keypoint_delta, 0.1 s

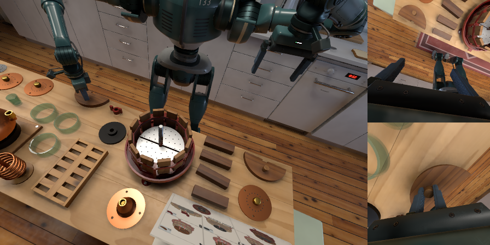R -397 617 581, -2 100 1, -51 -1 86, 21. L 309 294 431, 0 100 0, -98 0 18, 110. Base. Camera 653, 9 80 60, 99 -11 0

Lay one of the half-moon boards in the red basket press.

R504480496490499518512499481 L500500500 B500500500
